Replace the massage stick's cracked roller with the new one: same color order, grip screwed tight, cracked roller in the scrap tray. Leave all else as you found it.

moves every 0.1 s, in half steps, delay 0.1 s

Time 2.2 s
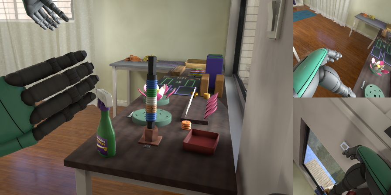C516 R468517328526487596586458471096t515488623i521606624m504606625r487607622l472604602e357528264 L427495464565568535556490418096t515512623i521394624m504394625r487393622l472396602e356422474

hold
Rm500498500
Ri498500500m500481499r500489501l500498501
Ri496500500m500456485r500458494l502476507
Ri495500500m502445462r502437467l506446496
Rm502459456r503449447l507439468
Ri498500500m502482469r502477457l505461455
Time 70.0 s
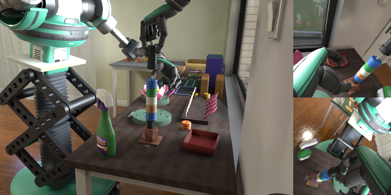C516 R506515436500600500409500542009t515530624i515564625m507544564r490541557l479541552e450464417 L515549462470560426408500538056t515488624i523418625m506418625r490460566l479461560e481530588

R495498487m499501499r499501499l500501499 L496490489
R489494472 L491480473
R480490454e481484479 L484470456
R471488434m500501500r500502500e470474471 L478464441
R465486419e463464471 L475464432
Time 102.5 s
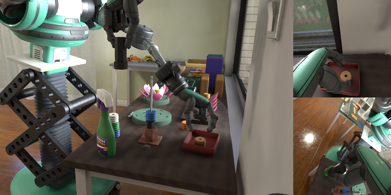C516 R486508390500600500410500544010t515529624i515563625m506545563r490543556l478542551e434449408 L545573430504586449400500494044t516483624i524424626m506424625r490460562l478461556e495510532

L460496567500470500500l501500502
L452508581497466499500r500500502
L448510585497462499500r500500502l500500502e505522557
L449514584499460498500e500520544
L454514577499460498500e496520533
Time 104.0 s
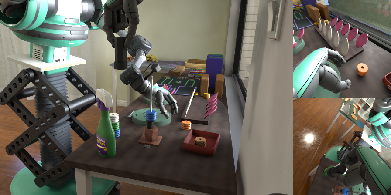C516 R486508390500600500410500544010t515529624i515563625m506545563r490543556l478542551e434449408 L526580474547583471447500415044t516482624i524424626m506424625r491460566l478461559e491525548

L497502506500494500500
hold
L500500500
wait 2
L500498500
hold
L500496500
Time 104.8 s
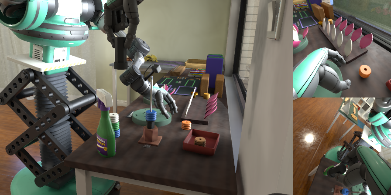C516 R486508390500600500410500544010t515529624i515563625m506545563r490543556l478542551e434449408 L526580475548583472449500414044t516482624i524424626m506424625r491460566l478461559e489526548

hold
hold
hold
L506504494500498500500t499503500i500498500m500497500
L515508487
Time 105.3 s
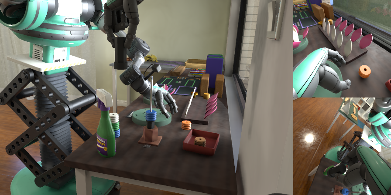C516 R486508390500600500410500544010t515529624i515563625m506545563r490543556l478542551e434449408 L526580475548583472450500414045t515483625i524423626m506423625r491460566l478461559e489526548

L532514475500496500500m500498500
L545518465500494500500t500501500
L550522462
L547524469
L536518479
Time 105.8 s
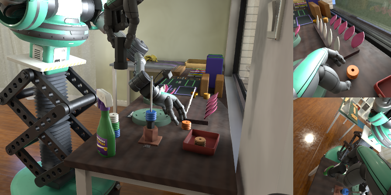C516 R486508390500600500410500544010t515529624i515563625m506545563r490543556l478542551e434449408 L537585467549583474453500412049t515485625i524422626m506421625r491460566l478461559e487525537

L524512486
hold
L503502498
hold
hold
hold
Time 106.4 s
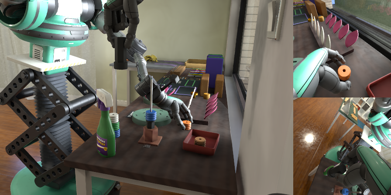C516 R486508390500600500410500544010t515529624i515563625m506545563r490543556l478542551e434449408 L540587465549583474452500412049t515485625i524422626m506421625r491460566l478461559e485525533

hold
L499496503500498500500t500494500i500506500m500505500
L500496504
Li500506500m500505500
L501498502t500495500i500507500m500505500
L500498500500502500500t500496500i500507500m500505500
Lt500496500i500507500m500505500
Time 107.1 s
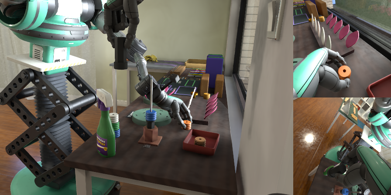C516 R486508390500600500410500544010t515529624i515563625m506545563r490543556l478542551e434449408 L540586465549583474453500412033t515478625i524431626m506429625r491460566l478461559e486525534

Lt500501500i500502500m500505500
Li499501499m500505500
Lt501494499i499505499m500501499
Lt501486497i499508498m500502498r500499498l501500499
Lt501483496i499509498m500503498r500500497l501500497
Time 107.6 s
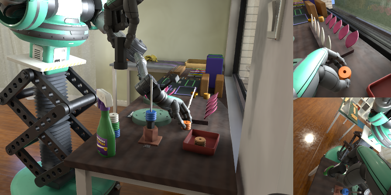C516 R486508390500600500410500544010t515529624i515563625m506545563r490543556l478542551e434449408 L540586465549583474452500412031t515479625i524434626m506432625r491460565l479461559e486525534

Lt501485497m500505499
Lr499500497l501500497
Lt502486497m500506498r499500497l500500498
L500498500t502485497i499509498l500500498
L500488500r500499497l500500498
L498474501t502484497i498510498l500499498e514488508
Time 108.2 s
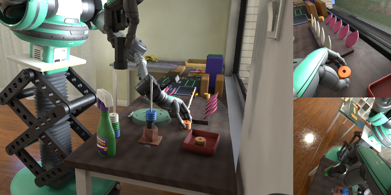C516 R486508390500600500410500544010t515529624i515563625m506545563r490543556l478542551e434449408 L540586465549583474452500412030t515478624i524434626m506432625r490460560l479461555e486525534

L498450501499502498500i498510497r500499497l500499498
L496434500500508500500
L491432496500516500500r500499498l500499498
L485442495500524500500t502482496m500507498
Rt502511497i501490497 L483450494500532500500t502481495i498511497r500499499l500499499
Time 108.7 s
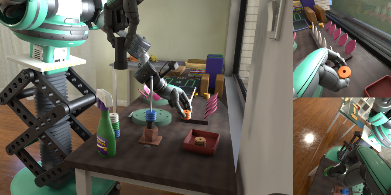C516 R486508390500600500410500544010t515529624i515563625m506545563r490543556l478542551e434449408 L539573465547583470446500416030t514478625i524434626m506432625r490459557l478459552e492521541

L480456493500536500500r500498499e527480547
L477458492500540500500
L476458491500540500500
L479458491500540500500
L479458491500540500500
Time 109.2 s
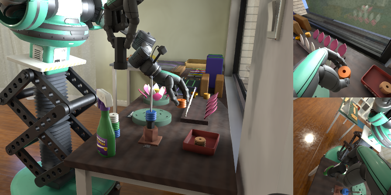C516 R486508390500600500410500544010t516530624i515564625m506545563r490543556l478542551e434449408 L533561462535583456421500438029t514477624i524434626m507432625r490457556l478458551e498516553

L479458491498540501500e518472543
L478458490498540501500
L479458491500540500500
L479458491500542500500
L481458490500540500500
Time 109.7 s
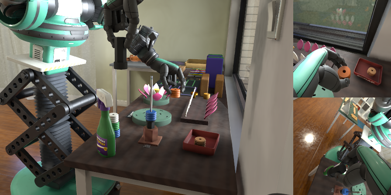C516 R486508390500600500410500544010t516530624i515564625m506545563r490543556l478542551e434449408 L527551459517583447405501470029t514477624i524434626m507432625r490457556l478458551e501510563

Rt500511497i502489497 L480458489498540501500
L478456490498540501500e509468532
L478456490500542500500
L478458490500540500500
L480460489500540500500
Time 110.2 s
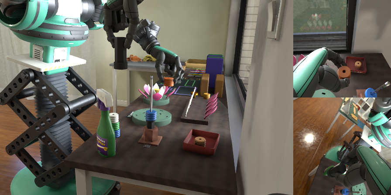C516 R486507390500600500410500544010t516530624i516564626m506545563r490543556l478542551e434449408 L521540456497583445400501506029t514477624i524434626m507432625r490457556l478458551e503502571

L480460489498538501500
L481460488498536501500
L481462483500528500500
L482464476500520500500e510476485
L485470474501512502500
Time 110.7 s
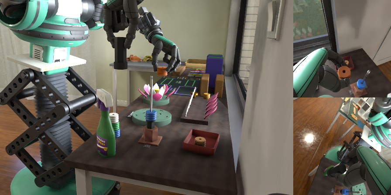C516 R486508390500600500410500544010t516530624i516564626m506545563r490543556l478542551e434449408 L515530453481583448406501535029t514477624i524434626m507432625r490457556l478458551e505497572

L490478478
L495488487
hold
hold
hold
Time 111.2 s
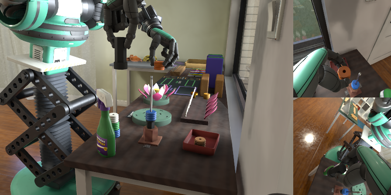C516 R486507390500600500410500544010t516530624i516564626m506545563r490543556l478542551e434449407 L513527449479583449408500538029t514477624i524434626m507432625r490457556l478458551e506495569

hold
hold
L498500501
hold
Lt503481495i499511497m499508497
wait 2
L497500495
L492500486
L485502474502500499500
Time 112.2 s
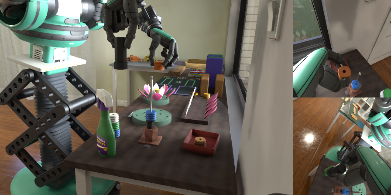C516 R486508390500600500410500544010t516530624i516564626m506545563r490543556l478542551e434449407 L512527448479583449408500538029t515477624i525434626m506433625r490457556l478458551e506496568

L480504465
L478506457503500498500
L479506459
L482502469
L489500481e499494478
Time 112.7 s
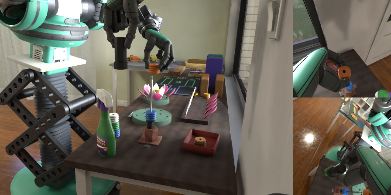C516 R486508390500600500410500544010t516530624i516564626m506545563r490543556l478542551e434449408 L508528439479584451408500538029t515477624i525434626m506433625r490457556l478458551e506497557

L495500491
L499500498500500500500
L498500501
hold
hold
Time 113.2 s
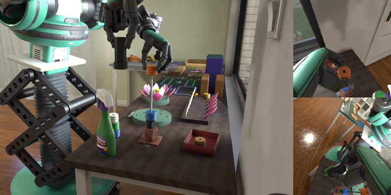C516 R486508390500600500410500544010t516530624i516564626m506545563r490543556l478542551e434449408 L507529437479584451408500538029t515477624i525434626m506433625r490457556l478458551e506496556

L500502500
L500506500
L501508497
L501508497
L502508499
L500508500
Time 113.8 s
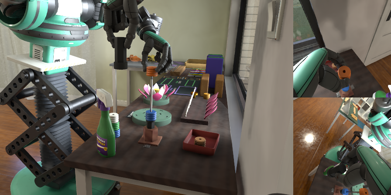C516 R486508390500600500410500544010t516530624i516564626m506545563r490543556l478542551e434449408 L507530437479584451408500538029t515477624i525434626m506433625r490457556l478458551e505497555

L499506503
hold
hold
hold
L500508500
L500518500
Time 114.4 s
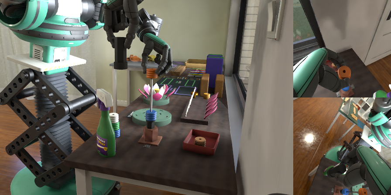C516 R486508390500600500410500544010t516530624i516564626m506545563r490543556l478542551e434449408 L507531437479584451408500538029t515477624i525434626m506433625r490457556l478458551e505498556

L499536503
L499554503
L498566501e493526500
L498570501
L498570501
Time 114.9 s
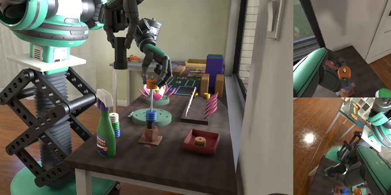C516 R486508390500600500410500544010t516530624i516564626m506545563r490543556l478542551e434449408 L507544437479584451408499538029t515477624i525434626m506433625r490457556l478458551e504504556

L498570501
L498560501
L498546501t501481496m500506498
L500530500e495508496
L500518500
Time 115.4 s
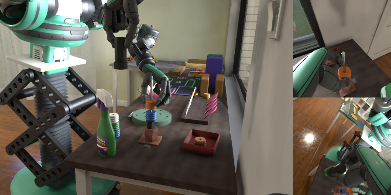C516 R486508390500600500410500544010t516530624i516564626m506545563r490543556l478542551e434449408 L507559437479584451408499538029t515477624i525434626m506433625r490457556l478458551e501510556

L500506500
hold
hold
hold
hold
Rt499511497 L501502502501498502500t502485497i498509498
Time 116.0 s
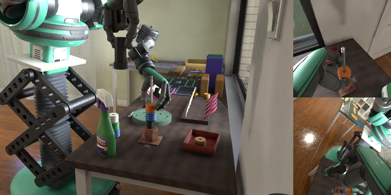C516 R486508390500600500410500544010t516530624i516564626m506545563r490543556l478542551e434449408 L507560437479584450408500538029t515477625i525434626m506433625r490457556l478458551e501510556

Lt501494499i499503499m500502499
Lt500501500i500499500m500499500
Li500499500
Lt500502500i500498500m500498500
L498500501502502499500t500502500i500498500m500497500
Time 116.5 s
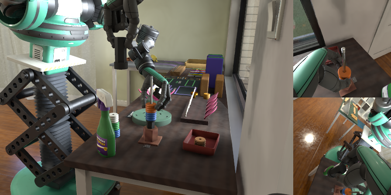C516 R486508390500600500410500544010t514530624i516564626m506545563r490543556l478542551e434449408 L507560437479584451407499538033t515479625i525432626m506431625r490457556l478458551e501510556

Rt502510497 Lt500505500i500494500m500495500r500501501l500500501
L500498500500500500500t500509499i500488499m500490500r500502504l501502503
L503496510i499488499m500490500r500501503l501503504
L507492521t500505500r500502506l501502506
L514488540i499497500r500501504
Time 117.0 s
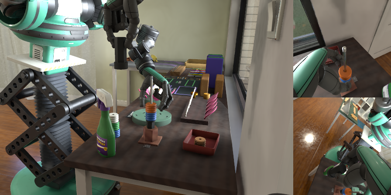C516 R486508390500600500410500544010t515530624i516564626m506545563r490543556l478542551e434449408 L508560439479585451407499538055t515488624i524419625m506419625r490459560l479461555e501510557

L512486553497496499500r500500504l500500503
L497492550495490499500t500499500r500500502l500500502
L475502540491484501500r500500502e490516538
L451510531487478501500r500500502
L434514529484470500500r500500502
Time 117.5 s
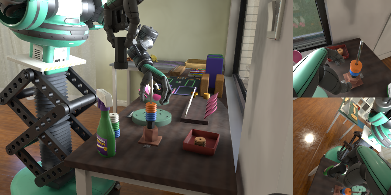C516 R486508390500600500410500544010t515530624i516564626m506545563r490543556l478542551e434449408 L505559450485581444404501528055t515488624i524418625m506418625r490459565l478461559e499513569

L424516528484466500500
L421516527482466501500r500501501e462560501
L419516528482466501500e458558494
L419518528481464499500e451560491
L419516528481464499500e444560483
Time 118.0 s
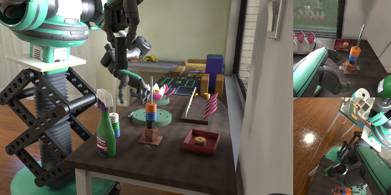C516 R486507390500600500410500544010t515530624i516564626m506545563r490543556l478542551e434449408 L486563457504571430400503497055t515488624i524418625m506418625r490460566l479461559e488528569

L421518527481466499500e442558480
L429516525484468500500
L440514520487472501500e439550486
L457508513489482502500e446538494
L473504509493488500500e459526501
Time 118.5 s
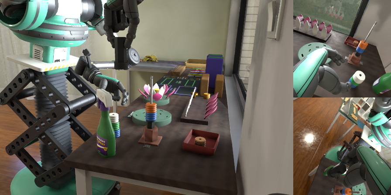C516 R486508390500600500410500544010t515530624i516564626m506545563r490543556l478542551e434449408 L470566463522561424404500472055t515488624i524418625m506418625r490460566l479461559e474541566

L489502504
hold
hold
hold
L502504492
L507512480
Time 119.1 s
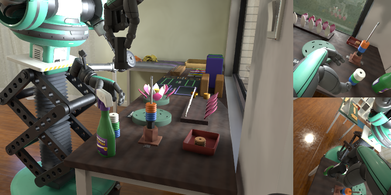C516 R486508390500600500410500544010t515530624i516564626m506545563r490543556l478542551e434449408 L468567463524560424405500470055t515488624i524418625m506418625r490460566l479461559e471543566

L513524463
L517530449
L517526442
Rt502511497 L517518444
L515512457e500498463
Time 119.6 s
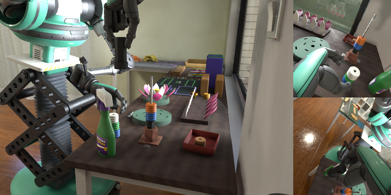C516 R486508390500600500410500544010t515530624i516564626m506545563r490543556l478542551e434449408 L472573452524560424405500470055t515488624i524418625m506418625r490460566l479461559e469544556

L511506471e503496473
L505502485
hold
hold
L498498501
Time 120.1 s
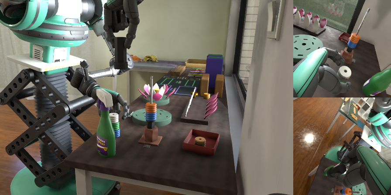C516 R486508390500600500410500544010t516530624i516564626m506545563r490543556l478542551e434449408 L474574446524560424405500470055t515488624i524418625m506418625r490460566l479461559e469544553

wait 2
L498498501t500495500i500505500m500504500
L498498501500498500500
L498498501t500495500i500505500m500504500
L498498501500500500500t500496500i500505500m500504500
L500500500500502500500t500496500i500505500m500504500
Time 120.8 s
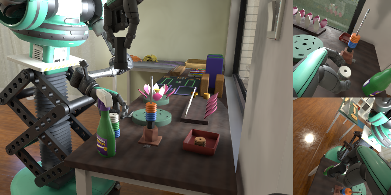C516 R486508390500600500410500544010t516530624i516564626m506545563r490543556l478542551e434449408 L474574446525560424405500469044t515483624i524424625m506423625r490460566l479461559e469544553

L500500500t500496500i500505500m500504500
Lt500496500i500505500m500504500
Lt500496500i500505500m500504500
Lt500496500i500505500m500504500
Lt500501500i500501500m500504500
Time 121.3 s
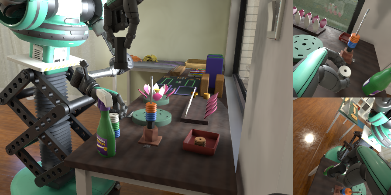C516 R486508390500600500410500544010t516530624i516564626m506545563r490543556l478542551e434449408 L474574446524560424405500470033t515478625i524431626m506430625r490460566l479461559e469544553

Lt500501500m500504501
Lt500499500i500502500m500499501
Lt500490498i499505499m500501499r500500499
Lt501484497i499508499m500504498r500500497l501499498
Lt501481496i499509498m500508497
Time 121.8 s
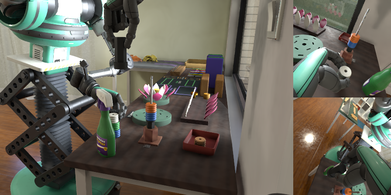C516 R486508390500600500410500544010t516530624i516564626m506545563r490543556l478542551e434449408 L474574446524560424405500470031t515477624i524432626m506431625r490460565l479461559e469544553

L500494500i499510497r500500497l501500497
L500486500t502482496i499511497m500508497r500500497l500500498
L503468501l500500498
L508446502500504500500r500500497l500500498e518490503
L521430504500510500500e535480512
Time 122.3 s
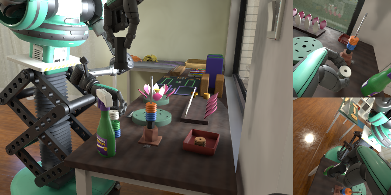C516 R486508390500600500410500544010t516530624i516564626m506545563r490543556l478542551e434449408 L474568446523560424404500471030t515477624i524432626m506432625r491460561l479460555e470543553

L541424507500518500500r500500497l500499498e553468532
L560430512500528500500e564458551
L574436513500534500500r499499498l500499498e569446569
L581440513500538500500e566436575
L582440515500538500500e562428575
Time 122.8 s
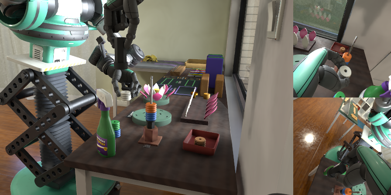C516 R486507390500600500410500544010t516530624i516564626m506545563r490543556l478542551e434449408 L489551449504561421400500495030t515477624i524432626m506432625r490460558l479459552e486531566

L581442516500538500500r500499499l500499499e554422570
L581442513498538501500e546418564
L580442512498538501500e538416554
L574448513500534500500t503482495m500507498r500499499l500500499e534420543
L561452506500528500500
